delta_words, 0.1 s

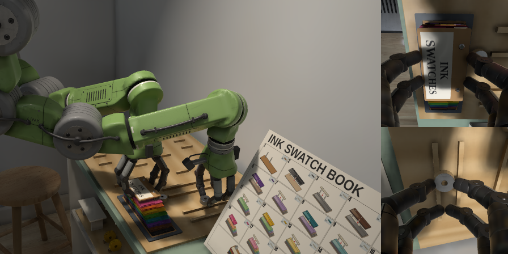R 85 557 927, -3 98 21, -47 -20 86, 19, tips 18 -17 147, 18 18 147, -18 8 144, -18 -8 143. L -92 562 961, 0 100 0, 88 0 47, 52, tips 18 33 147, 18 -35 146, -18 -35 146, -18 34 146. Base. Camera 1368, 2 38 93, 100 -5 0

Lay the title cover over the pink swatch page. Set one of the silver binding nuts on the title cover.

R right 0 close 16t500507498i500490497m500501500r500500500 L down 6 close 14t500486496i500520495m500521495r500480495
